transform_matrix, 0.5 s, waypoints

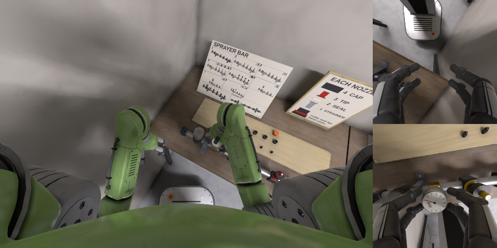R 346 -141 117, 0 1 -100, -59 -81 0, 48, tips 19 -32 146, 18 32 146, -18 32 147, -18 -32 146. L 297 150 167, 0 1 -100, -1 100 1, 60, tips 18 38 147, 18 -38 147, -18 -38 147, -18 38 147. Base. Head 0 63. Camera 94 0 807, 45 0 -89, 0 -100 0
right matrix: 0.806 -0.592 -0.002 0.346 -0.592 -0.806 0.007 -0.141 -0.006 -0.004 -1.000 0.117; gripper: 0.048; thumb: 0.019 -0.032 0.146; index: 0.018 0.032 0.146; middle: -0.018 0.032 0.147; ring: -0.018 -0.032 0.146
left matrix: -1.000 -0.007 0.000 0.297 -0.007 1.000 0.006 0.150 0.000 0.006 -1.000 0.167; gripper: 0.060; thumb: 0.018 0.038 0.147; index: 0.018 -0.038 0.147; middle: -0.018 -0.038 0.147; ring: -0.018 0.038 0.147
base: 0.000 0.000 0.000
head: 0.001 1.101

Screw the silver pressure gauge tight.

right matrix: 0.983 0.182 0.000 0.347 0.182 -0.983 0.001 -0.141 0.000 -0.001 -1.000 0.117; gripper: 0.041; thumb: 0.018 -0.030 0.146; index: 0.018 0.028 0.146; middle: -0.018 0.026 0.147; ring: -0.018 -0.028 0.146
left matrix: -1.000 -0.007 -0.002 0.297 -0.007 1.000 0.006 0.150 0.002 0.006 -1.000 0.167; gripper: 0.059
